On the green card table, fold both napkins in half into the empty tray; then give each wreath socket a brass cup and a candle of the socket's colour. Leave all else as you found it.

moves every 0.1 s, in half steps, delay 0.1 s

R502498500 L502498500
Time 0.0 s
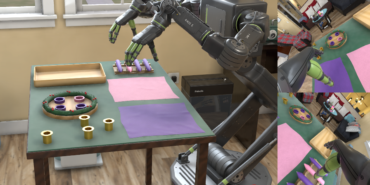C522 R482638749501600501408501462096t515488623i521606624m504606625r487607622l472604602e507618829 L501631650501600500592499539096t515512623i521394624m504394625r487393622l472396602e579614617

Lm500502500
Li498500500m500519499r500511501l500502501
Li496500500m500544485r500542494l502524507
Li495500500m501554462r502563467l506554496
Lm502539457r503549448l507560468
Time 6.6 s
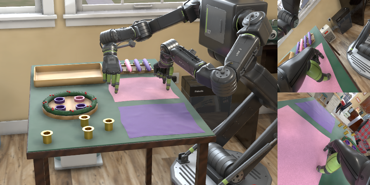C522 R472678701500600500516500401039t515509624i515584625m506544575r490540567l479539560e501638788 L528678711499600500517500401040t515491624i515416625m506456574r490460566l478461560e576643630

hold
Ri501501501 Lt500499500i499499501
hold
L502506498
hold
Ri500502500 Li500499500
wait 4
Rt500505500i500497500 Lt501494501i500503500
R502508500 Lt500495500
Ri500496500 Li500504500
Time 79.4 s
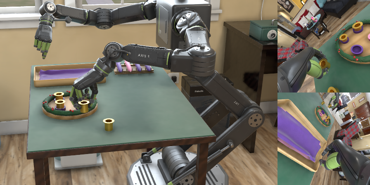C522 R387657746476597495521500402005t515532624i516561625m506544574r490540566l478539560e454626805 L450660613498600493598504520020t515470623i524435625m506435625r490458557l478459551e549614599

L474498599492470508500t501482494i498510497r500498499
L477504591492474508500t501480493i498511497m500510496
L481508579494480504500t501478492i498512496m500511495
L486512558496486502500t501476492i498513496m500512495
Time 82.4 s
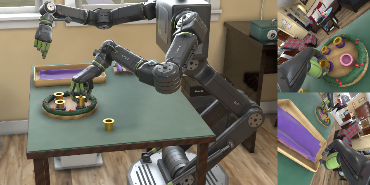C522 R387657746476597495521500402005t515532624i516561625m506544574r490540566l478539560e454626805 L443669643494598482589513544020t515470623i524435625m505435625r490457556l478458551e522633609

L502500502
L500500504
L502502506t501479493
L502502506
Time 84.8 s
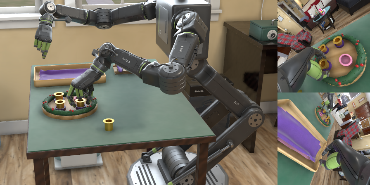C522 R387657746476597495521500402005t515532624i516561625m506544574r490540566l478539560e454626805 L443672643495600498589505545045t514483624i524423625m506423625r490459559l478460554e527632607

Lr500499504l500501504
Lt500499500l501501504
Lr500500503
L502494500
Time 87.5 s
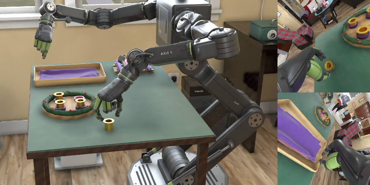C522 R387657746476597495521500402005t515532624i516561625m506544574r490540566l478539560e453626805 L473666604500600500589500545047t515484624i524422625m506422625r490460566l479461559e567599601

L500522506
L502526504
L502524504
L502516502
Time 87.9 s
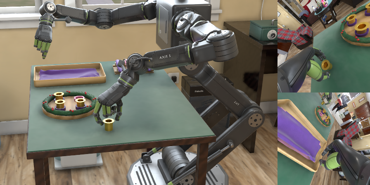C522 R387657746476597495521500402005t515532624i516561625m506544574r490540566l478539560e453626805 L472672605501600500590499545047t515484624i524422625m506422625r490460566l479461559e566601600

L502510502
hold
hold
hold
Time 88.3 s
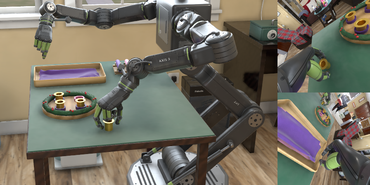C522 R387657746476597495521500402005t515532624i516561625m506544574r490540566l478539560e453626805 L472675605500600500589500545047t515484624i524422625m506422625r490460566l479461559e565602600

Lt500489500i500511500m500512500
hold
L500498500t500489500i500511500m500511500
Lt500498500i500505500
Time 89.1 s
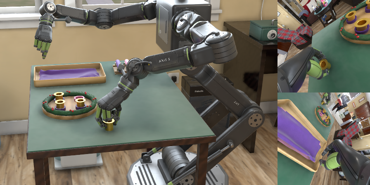C522 R387657746476597495521500402005t515532624i516561625m506544574r490540566l478539560e453626805 L472675605500600500589500545022t515473623i524435625m506436625r490460565l479461558e565602600

L502490502r500500497l501500497
L502482502t504464484i498521492m500518492r500500497
L500468504t503466485r500500497l500500498
L496452510t502470488i498518494m500516494r500500497l500500498
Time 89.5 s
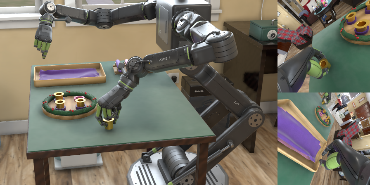C522 R387657746476597495521500402005t515532624i516561625m506544574r490540566l478539560e453626805 L472673605501600500589499545020t516471623i524436625m506437624r490460561l479461555e566602600

L487442522t502475491i497513496m499512495l500499498
L477444539498504502500t501481494i497511497m499510496r500499497l500499498
L466458557498510502500t501486496i497509498m500508497l500499498
L455474572496514502500t501489497i498507498m501506497
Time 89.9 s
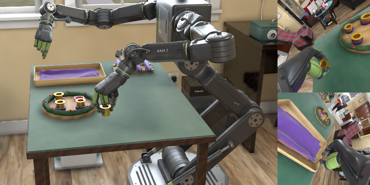C522 R387657746476597495521500402005t515532624i516561625m506544574r490540566l478539560e453626805 L469662611500600499590501543020t515471624i524435625m505437625r490459558l479460552e565602600

L449486582494518504500t501491498i499506498m500505498r499499499l500499499
L447492588492520506500t500491498m500505498e420560501
L445494590492522506500t501486496i499509497m500507497r500498499e418556505
L445496590492524506500t502478493i498512496m500510496
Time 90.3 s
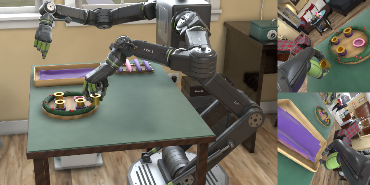C522 R387657746476597495521500402005t515532624i516561625m506544574r490540566l478539560e453626805 L457660629496600495595505530022t515473624i524436625m506437625r490459557l478459551e551615599

L447498590492522506500t502476492i498513496m499512495
L447498590492522506500t502474491i498514496m499512495
L449500584492522506500i498514495
L455506574494518504500t502475491l500499500
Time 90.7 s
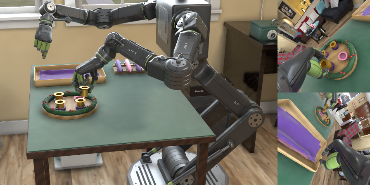C522 R387657746476597495521500402005t515532624i516561625m506544574r490540566l478539560e454626805 L446660645492599490599509514020t515472624i524436625m506437625r490457556l478459551e531627604

L466512561496514504500t502478493i498512496m500510496
L476516543496508504500t502480494i498511497m500509497
L485516525498504502500t502482495i498510497m500508497
L494512514t502484495i498509497m500507497
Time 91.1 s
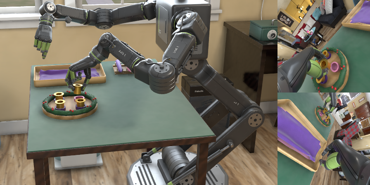C522 R387657746476597495521500402005t515532624i516561625m506544574r490540566l478539560e454626805 L437663659488598487599512503021t515472624i524436625m506437625r490457556l478458551e519633610

L500508506t501487496i498508497m500506497
L502502502t501488497m500506498
Lt501484496i499509497m500507497
Lt502476492i498513496m500511495
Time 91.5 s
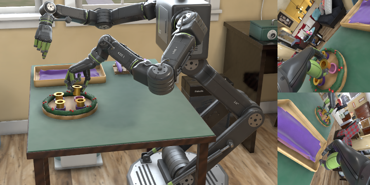C522 R387657746476597495521500402005t515532624i516561625m506544574r490540566l478539560e454626805 L437665660488599487599512503021t515473624i523436625m506437625r490457556l478458551e518635612

Lt503474491i498514496m499512495
Li498515495m499513495
Lm499512495
Lt502477493i498514496m500511496
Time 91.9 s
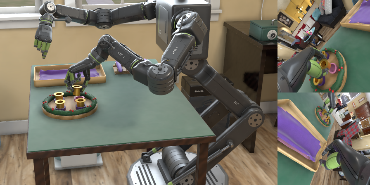C522 R387657746476597495521500402005t515532624i516561625m506544574r490540566l478539560e454626805 L437665660488599487599512503020t515472624i524436625m506438625r490457556l478458551e518635612

Lt502480494i498511497m500509497
L504500502t501483495i498509497m500507497
L510502506t501487497i499508498m500506498
L512506508t501490498i499506498m500505498
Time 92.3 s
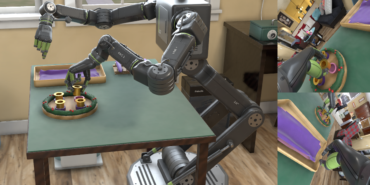C522 R387657746476597495521500402005t515532624i516561625m506544574r490540566l478539560e454626805 L437665660488599487599512503021t515472624i524436625m506437625r490457556l478458551e518635611

L510508506t501491498m500504498
L506508504
L504510502t501489497
L502508502t501485496i499509498m500506498
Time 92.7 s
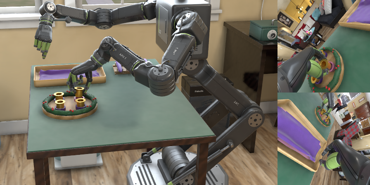C522 R387657746476597495521500402005t515532624i516561625m506544574r490540566l478539560e454626805 L439667662488598487599512503022t515473624i524436625m506437625r490457556l478458551e518636612

L502504502t501481495i498511497m500508497
L502502502t501479493i498512496m500509496
L502502502t502481494
L502502502t502482495i499510497m500508497
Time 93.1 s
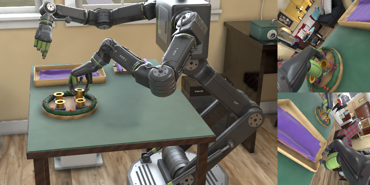C522 R387657746476597495521500402005t515532624i516561625m506544574r490540566l478539560e454626805 L439669662488598487599512503021t515472624i524436625m506437625r490457556l478458551e519637612

L504500504t502483495
L506500506
L506502506t502484496i498509497m500507498
L504504504502500500500t502486496
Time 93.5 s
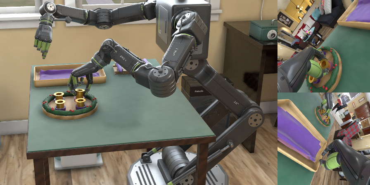C522 R387657746476597495521500402005t515532624i516561625m506544574r490540566l478539560e454626805 L439669662488598487599512503021t515472624i524436625m506437625r490457556l478458551e519637612

L502506500506502496500m500507498
L500506498512502492500t502487497i499508498
L500506498514500493500t503486496i499509497
L500506498512500492500t503484496i499510497m499508497
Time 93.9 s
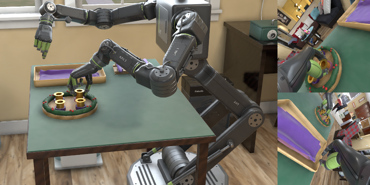C522 R387657746476597495521500402005t515532624i516561625m506544574r490540566l478539560e454626805 L439670662491599493600509503021t514472624i524436625m507437626r490457556l478458551e520637611

L500506498512500492500
L500506498510500494500
hold
L500504500
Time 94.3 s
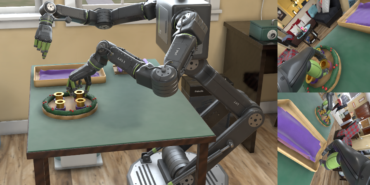C522 R387657746476597495521500402005t515532624i516561625m506544574r490540566l478539560e454626805 L439671662495600501600504504021t515472624i524436625m506437626r490457556l478458551e521636611

L502502500500500500500t502485496i498509497
L502502500
Lt502486497m500506498
Li499508498
Lt502485496i499509498
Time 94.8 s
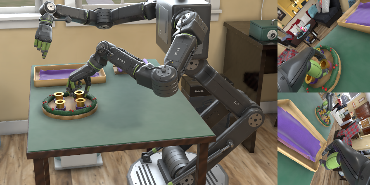C522 R387657746476597495521500402005t515532624i516561625m506544574r490540566l478539560e454626805 L438671662495600501600505503021t515473624i523436625m506438625r490457556l478458551e521636611

hold
L502498500t501493499i499504499m500503499
Lt500501500i500500499m500501500
Lt500502500i500498500m500498500
Lt500504500i500496500m500496500
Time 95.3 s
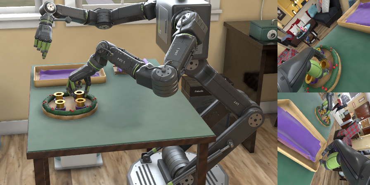C522 R387657746476597495521500402005t515532624i516561625m506544574r490540566l478539560e454626805 L438671662496600501600504503023t515474624i524435625m506437626r490457556l478458551e521636611

Lt500509500i500490500m500486500r500501502l500501501
Lt500511500i500489500m500484500r500503503l501502505
Lt500506500m500486499r500502506l500501503
Li500497500m500497500r500501504l501501505
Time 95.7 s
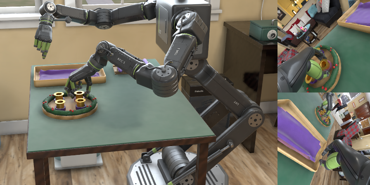C522 R387657746476597495521500402005t515532624i516561625m506544574r490540566l478539560e454626805 L439671661496600501600504504038t515480624i524428625m506428626r490458557l478459552e521636611

Lm501502500l500501504
Lr500500502
hold
L502494502m500501500r500500502l501500501
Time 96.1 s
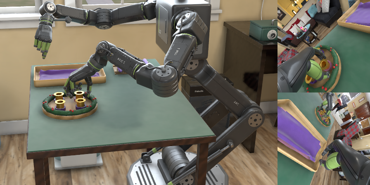C522 R387657746476597495521500402005t515532624i516561625m506544574r490540566l478539560e454626805 L438671661496600501600504504047t515484624i524423625m506422625r490460562l478460558e521636611

L502484502r500500502
L502470500r500500502
L502458500l500500501
L502452500
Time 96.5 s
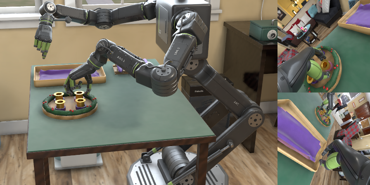C522 R387657746476597495521500402005t515532624i516561625m506544574r490540566l478539560e454626805 L439668661496600501600504504046t515484624i524423625m507423625r490460565l479461559e520635610

L502458502
L500468502
L502480502
L502490500
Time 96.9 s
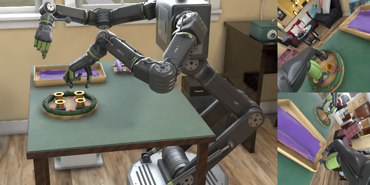C522 R387657746476597495521500402005t515532624i516561625m506544574r490540566l478539560e454626805 L439660662496600501600504504046t515484624i524423625m507423625r490460566l479461560e518632610

hold
hold
hold
B498501498
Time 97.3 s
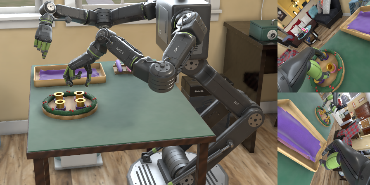C522 R387657746476597495521500402005t515532624i516561625m506544574r490540566l478539560e454626805 L439659662496600501600504504046t515484624i524423625m507423625r490460566l479461560e518632610

B492502490
B484505480
B475508469
B467511459
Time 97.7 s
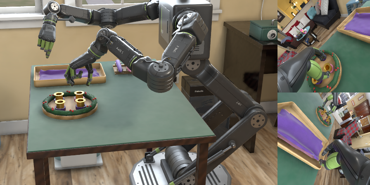C522 R392657753477597496517500401005t515532624i516561625m506544574r490540566l478539560e459626808 L440659666496600501600504499046t515484624i524423625m507423625r490460566l479461560e518632611

B461514450
B455517443
B449519436
B444521430
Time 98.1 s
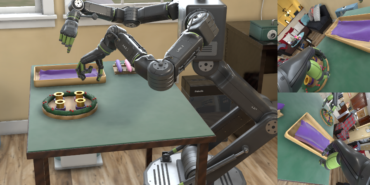C522 R413657771476597499504500400005t515532624i516561625m506544574r490540566l478539560e489626817 L448659678496600501599504486046t515484624i524423625m507423625r490460566l479461560e518632614

B441523425
B439524422
B438524421
B438524421
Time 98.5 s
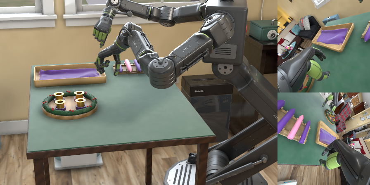C522 R452657795476597504481499402005t515532624i516561625m506544574r490540566l478539560e535626823 L466659697496600502593504464046t515484624i524423625m507423625r490460566l479461560e518632618

B440524423
B442523426
B445521430
B449519435
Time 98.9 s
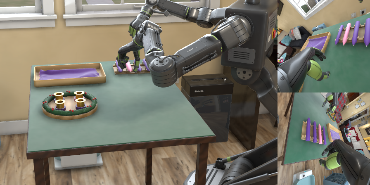C522 R501657811478597510456499410005t515532624i516561625m506544574r490540566l478539560e584626817 L489659712497600503581504441046t515484624i524423625m507423625r490460566l479461560e520632622

B455517442
B461514451
B468511460
B475508469
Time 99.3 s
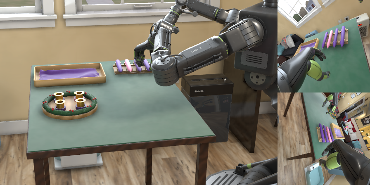C522 R535657814480597514442500418005t515532624i516561625m506544574r490540566l478539560e619626806 L507659719497600504570504429046t515484624i524423625m507423625r490460566l479461560e522632625

B484506479
B492503490
hold
hold
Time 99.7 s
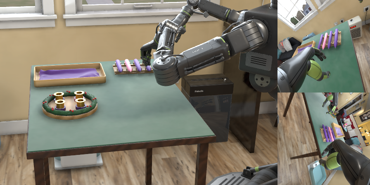C522 R545657813481597515438500422005t515532624i516561625m506544574r490540566l478539560e632626799 L512659720498600504566505425046t515484624i524423625m507423625r490460566l479461560e523632626

L502498501
hold
hold
hold
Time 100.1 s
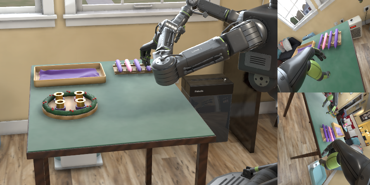C522 R545657814481597515438500422005t515532624i516561625m506544574r490540566l478539560e632626800 L512659720498600504566504425046t515484624i524423625m507423625r490460566l479461560e523632626

hold
L493498508502494501500t500498500i500502500m500502500
L484496518504486501500t500495500i500505500m500505500
L470496535509474502500t500495500i500505500
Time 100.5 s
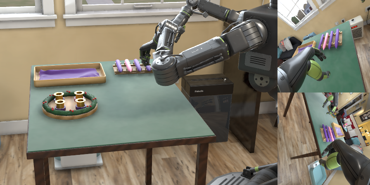C522 R545657814481597515438500422005t515532624i516561625m506544574r490540566l478539560e632626800 L511659721497600505568505427044t515483624i524424625m507424625r490460566l479461560e523632627

L456496550512464505500t500495500i500505500m500505500
L445494563514454505500t500496500i500505500m500505500
L437492572516446506500t500496500
L434494575517444507500t500495499i500503499m500502499l500500499
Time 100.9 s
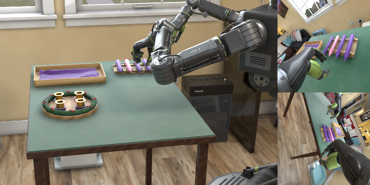C522 R545657814481597515438500422005t515532624i516561625m506544574r490540566l478539560e632626800 L502659731493599511584512447033t515478624i524430625m507430625r490460566l479461560e522636639

L434494575517444507500t501484496i499508498m499507498r500500498l500500498e510502604
L434494575517444507500t500499500i500499500m500500501r500500501l500501500e516492610
L435494574517446507500i500497501m500498501l500500501e523486613
L443504565515452508500
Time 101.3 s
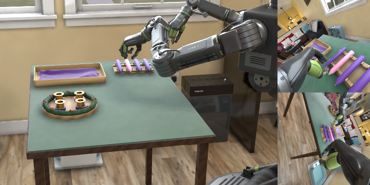C522 R545657814481597515438500422005t515532624i516561625m506544574r490540566l478539560e633626800 L485658750482596519598520493021t516470623i523434625m506434625r491460565l479461559e524637662

L454514553512462508500
L470522535509474505500
L483526517507484504500t500501500
L493524505
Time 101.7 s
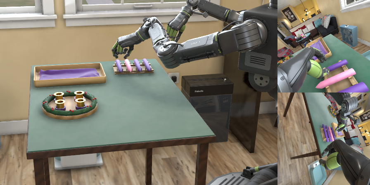C522 R545657814481597515438500422005t515532624i516561625m506544574r490540566l478539560e633626800 L475662761474594521596523519027t515474624i524432625m506432625r490460566l478461560e531634681

L498518499
L501508498
hold
hold
